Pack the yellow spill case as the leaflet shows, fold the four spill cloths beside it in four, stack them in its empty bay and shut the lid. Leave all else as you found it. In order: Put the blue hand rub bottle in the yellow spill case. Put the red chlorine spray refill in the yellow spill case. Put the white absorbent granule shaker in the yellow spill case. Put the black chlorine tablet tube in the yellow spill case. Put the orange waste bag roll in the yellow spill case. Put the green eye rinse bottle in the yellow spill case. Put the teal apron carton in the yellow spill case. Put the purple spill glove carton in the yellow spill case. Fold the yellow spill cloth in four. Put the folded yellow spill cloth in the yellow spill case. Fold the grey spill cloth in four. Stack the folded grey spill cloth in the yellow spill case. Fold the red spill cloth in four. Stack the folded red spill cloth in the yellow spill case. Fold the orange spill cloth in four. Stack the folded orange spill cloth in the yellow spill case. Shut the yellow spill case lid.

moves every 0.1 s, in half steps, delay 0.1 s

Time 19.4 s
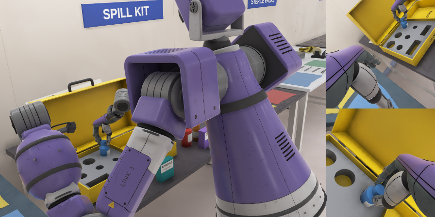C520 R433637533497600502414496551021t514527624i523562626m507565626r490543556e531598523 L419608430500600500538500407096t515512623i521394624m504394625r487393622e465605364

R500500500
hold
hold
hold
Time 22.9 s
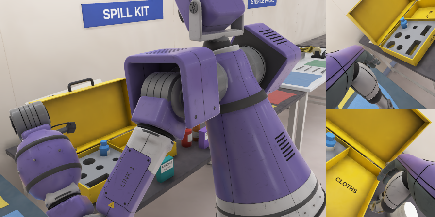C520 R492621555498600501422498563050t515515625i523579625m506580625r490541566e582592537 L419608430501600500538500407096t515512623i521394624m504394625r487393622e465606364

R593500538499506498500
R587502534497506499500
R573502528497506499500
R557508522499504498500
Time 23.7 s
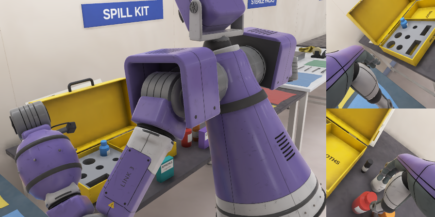C520 R519625565500600499427500568050t515515625i523579625m506580625r490541566e611569536 L419608430501600500538500407096t515512623i521394624m504394625r487393622e465605364

R504538500
R500536500
R500534500
R500528500
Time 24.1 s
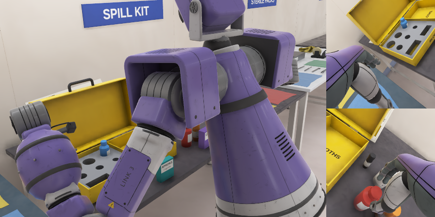C520 R520632565500600499427500568050t515515625i523579625m506580625r490541566e611572534 L419608430500600500538500407096t515512623i521394624m504394625r487393622e465605364

R500522500
R500510500
R500504500
hold
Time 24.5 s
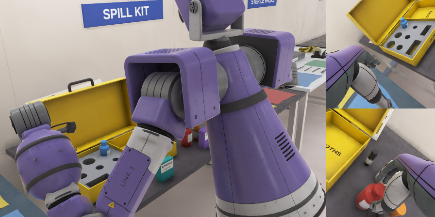C520 R520636566500600499427500568050t515515625i523579625m506580625r490541566e611575534 L419608430500600500538500407096t515512623i521394624m504394625r487393622e465605364

hold
Rt500506500i500495500m500495500
hold
Rt500506500i500495500m500495500
Rt500505500i500495500m500495500
Rt500504500i500495500m500495500
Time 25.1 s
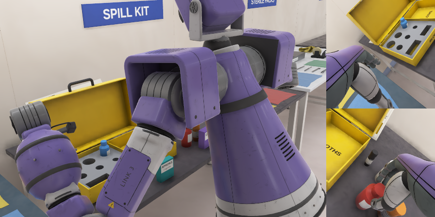C520 R520636566500600499427500568038t515521625i523574625m506574625r490541566e611575534 L419608430500600500538500407096t515512623i521394624m504394625r487393622e465605364

Rt500504500i500495500m500495500
Rt500505500i500495500m500495500
Rt500505500i500495500m500495500
Rt500505500i500495500m500495500
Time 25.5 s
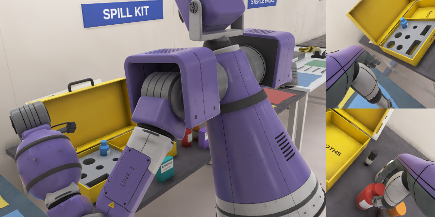C520 R520636565500600499427500568027t515526625i523567625m506567625r490541566e611575534 L419608430500600500538500407096t515512623i521394624m504394625r487393622e465605364

Rt500501500i500499500m500499500
Rt500507498i500498499m500498499r500500499
Rt501513496i499496498m500496498r500500497
Rt501516495i499493498m500494497
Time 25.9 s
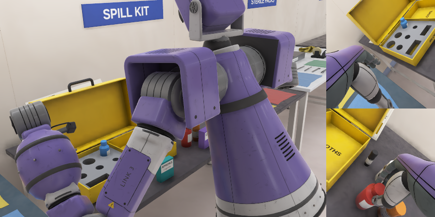C520 R520636565500600499427500568024t515527625i524566625m506566625r490541566e611575534 L419608430501600500538500407096t515512623i521394624m504394625r487393622e465605364

Rm500493497r500500497
Rr500500497
Ri499492498
Rt502513497r500500497
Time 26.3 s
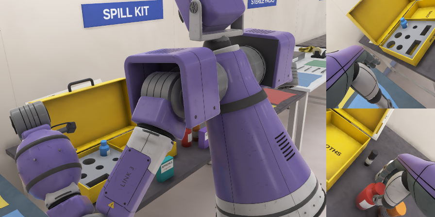C520 R520636566500600499427500568023t515528624i524566625m506566625r490541561e611575534 L419608430500600500538500407096t515512623i521394624m504394625r487393622e465605364

hold
Rr500501497
R500492500
R500480500
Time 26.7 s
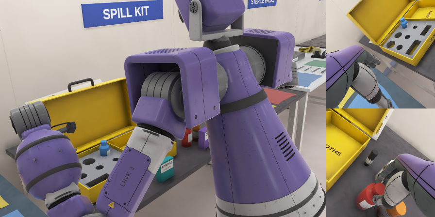C520 R520636565500600499427500568023t515528624i524565625m507566625r490541558e611575534 L419608430500600500538500407096t515512623i521394624m504394625r487393622e465605364

R500460500t502514496i499493498r500501498
R500444500
R497432499
R494428496
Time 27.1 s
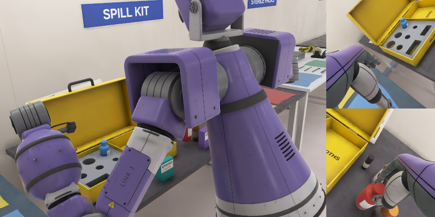C520 R520627566500600500427500568023t515528624i524565625m507566625r490543556e612570535 L419608430500600500538500407096t515512623i521394624m504394625r487393622e465605364

R480440485500498500500
R456460468500496500500
R437480450500494500500
R424490443500492500500
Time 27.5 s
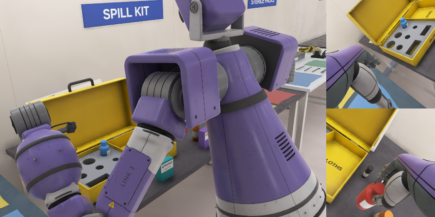C520 R514616561500600499426500567023t515528624i524565625m507566625r490543556e609570537 L420608430500600500538500407096t515512623i521394624m504394625r487393622e465605364

R421498440500490500500
R420500438500492500500
R423500439500492500500
R423498439500492500500
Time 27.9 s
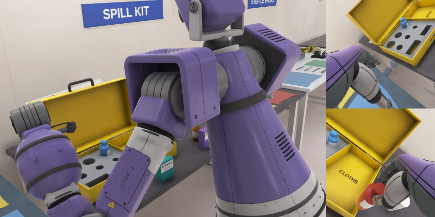C520 R498616548500600500422500562023t515528624i524565625m507566625r490543556e592587538 L419608430500600500538500407096t515512623i521394624m504394625r487393622e465605364

R420500438500492500500
R420500438500492500500
R421500440501492502500e409522490
R421498440501492502500e412516486
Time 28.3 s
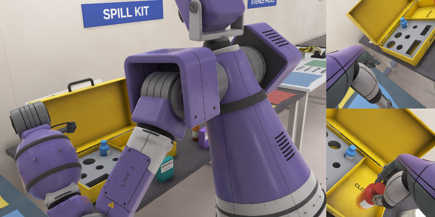C520 R481616536500600500418500558023t515528624i524565625m507566625r490543556e572595537 L419608430500600500538500407096t515512623i521394624m504394625r487393622e465605364

R423498439500492500500e411512480
R423498439500492500500e414510477
R423500439498492501500e417506473
R423500439499492503500e417504470
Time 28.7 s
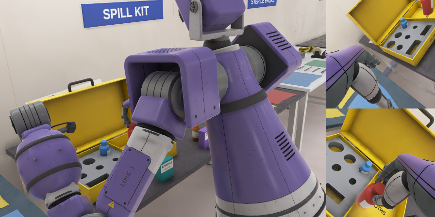C520 R464616523500600500415500553023t515528624i524565625m507566625r490543556e553598533 L419608430500600500538500407096t515512623i521394624m504394625r487393622e465605364

R420498443501492502500e418498468
R419500450500492500500e422492466
R412498464501492502500e423484468
R408500484501492502500e430478473
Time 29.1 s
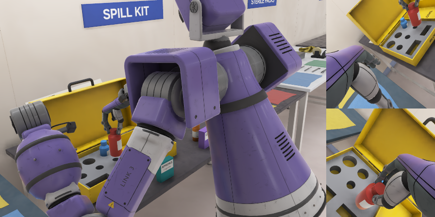C520 R447616512500600500412500548023t515528624i524565625m507566625r490543556e535598526 L419608430500600500538500407096t515512623i521394624m504394625r487393622e465605364

R412500506501494502500e439472478
R420498522499494503500
R430502531
R446508530498496501500
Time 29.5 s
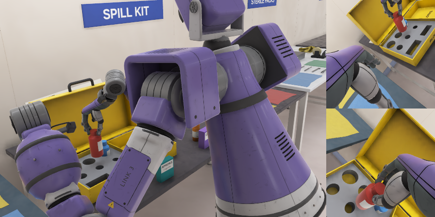C520 R429616513500600500410500544023t515528624i524565625m507566625r490543556e522592521 L419608430500600500538500407096t515512623i521394624m504394625r487393622e465605364

R462512522
R475518516501498502500
R485522509
R494526505
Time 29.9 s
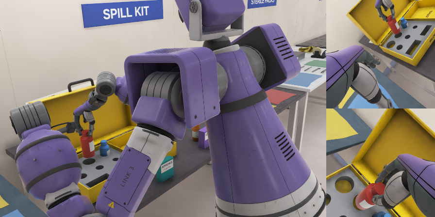C520 R421619517500600500409500542023t515528624i524565625m507566625r490543556e516589519 L419608430500600500538500407096t515512623i521394624m504394625r487393622e465605364

R496526502
R498522501
R500514500
Rt503514496i498492498r500501500
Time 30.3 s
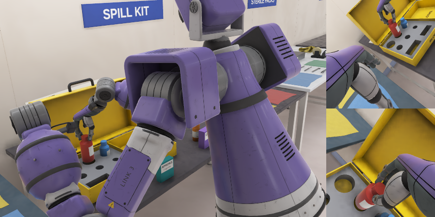C520 R420624518499600500409500542023t515528624i524565625m507566625r490543556e517590518 L419608430501600500538500407096t515512623i521394624m504394625r487393622e465605364

hold
hold
R500500500
hold
